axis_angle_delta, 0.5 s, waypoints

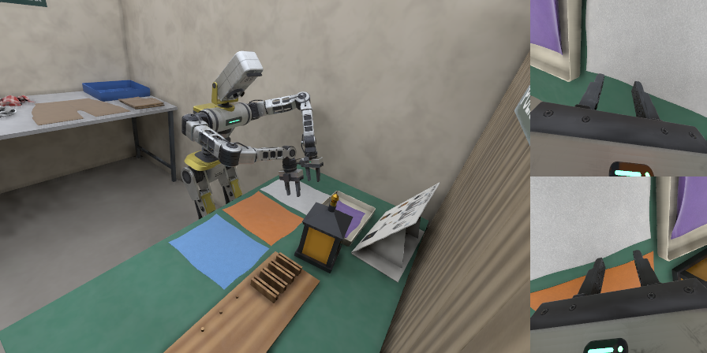R 534 3 896, 35 0 -94, 94 0 35, 46. L 533 211 897, 36 0 -93, -93 0 -36, 46. Base. Camera 1018 -984 1596, -48 72 -50, 78 61 13

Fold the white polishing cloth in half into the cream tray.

right position: -3.7 0.9 -1.4; rotation: 0.01 1.00 0.00 16.7
left position: -3.7 1.0 -1.4; rotation: -0.01 1.00 0.00 16.9
base: 0.0 0.0 0.0
